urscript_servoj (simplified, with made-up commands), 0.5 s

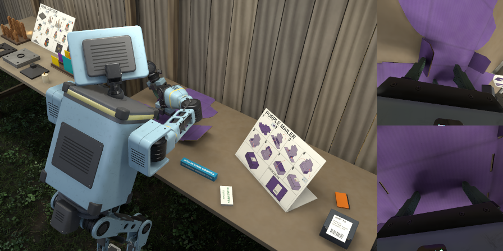R joints 116 -2 -103 66 92 -76 69, 539 52 15, 0 0 -100, -1 -100 0, 104. L joints 111 31 -84 68 100 -69 37, 650 153 83, 10 -42 -90, 4 -90 43, 70. Torso joints 372. Base. Camera -784 -966 1324, 66 42 -62, 57 -82 4
right: servoj([2.0214, -0.0287, -1.8052, 1.1553, 1.6028, -1.3311, 1.2025])
right: rq_move(14)
left: servoj([1.9360, 0.5471, -1.4671, 1.1899, 1.7475, -1.2099, 0.6379])
left: rq_move(93)
set_torso([0.372])
set_base([0.000, 0.000, 0.0000])

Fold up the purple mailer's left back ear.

right: servoj([1.9998, -0.0321, -1.8160, 1.1407, 1.5957, -1.3150, 1.1903])
left: servoj([1.9058, 0.3881, -1.5027, 1.0254, 1.7896, -1.2107, 0.5993])
set_base([0.000, 0.000, -0.0002])
